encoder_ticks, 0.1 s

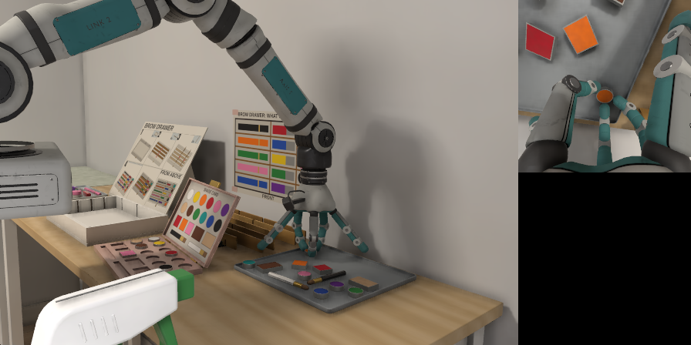R joints -6 55 81 0 44 -56, 679 62 21, 0 0 -100, 48 88 0, 30, tips 0 -24 146, 111 -36 131, 14 18 147, -14 19 146, -112 -37 130. Torso joints 681. Base. Camera 111 -809 347, 44 89 -15, 90 -44 2
1984,2673,2972,2050,2545,1410,30,0,-24,146,111,-36,131,14,18,147,-14,19,146,-112,-37,130,681,0,0,2048

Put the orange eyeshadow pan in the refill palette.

1984,2676,2971,2050,2543,1410,22,0,-20,146,113,-37,129,11,15,147,-11,15,146,-113,-37,129,681,0,0,2048
